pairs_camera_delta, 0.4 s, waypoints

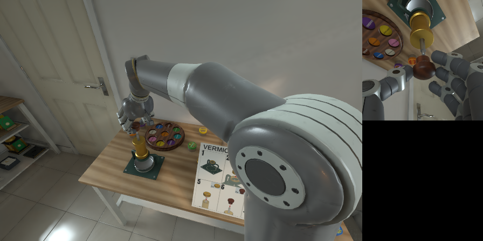R -196 12 648, -30 54 79, -81 29 -51, 36, tips 0 -28 175, 30 22 176, 0 32 178, -30 23 177. Base. Camera 722, 0 -78 -62

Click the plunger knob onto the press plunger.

position x=-2 y=+1 z=+2 rotation rx=+0.8 ry=-1.0 rz=-0.5 grip=-15 thumb thumb_x=+0 thumb_y=+8 thumb_z=-2 index index_x=+0 index_y=+0 index_z=+0 middle middle_x=+0 middle_y=-12 middle_z=-3 ring ring_x=+0 ring_y=+0 ring_z=+0 | base forward=+0 left=+0 turn_left=+0.0
